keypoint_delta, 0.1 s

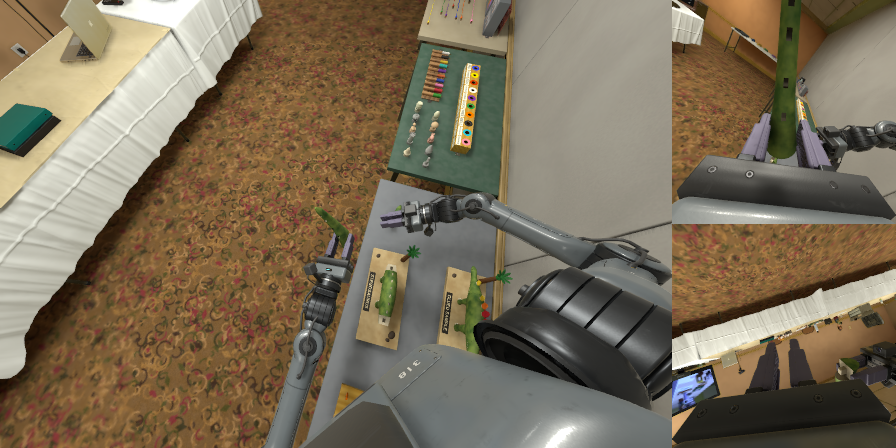R 170 728 294, -88 47 2, -12 -19 -97, 18. L 22 631 200, 30 9 95, 88 -41 -24, 37. Base. Camera 996, 0 93 36, 100 0 0

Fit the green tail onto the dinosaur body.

R500500500 L509503499492511502509506496
